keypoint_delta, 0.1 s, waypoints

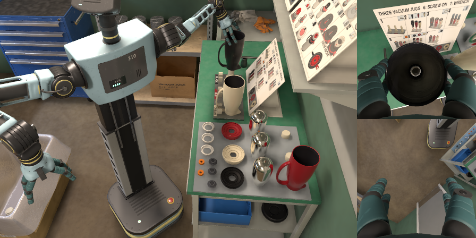R -424 788 495, 0 100 0, 81 0 58, 112, tips 19 -66 131, 19 66 131, -19 66 131, -19 -66 131. L 284 955 1552, 52 83 -18, -32 -1 -95, 103, tips 19 59 131, 19 -60 131, -19 -59 131, -19 59 132. Base. Camera 1284, -3 72 69, 100 4 0

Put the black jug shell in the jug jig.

R500500500 L497587499511498516501494488t498468502i503548498m503549498r503452499 B500500500
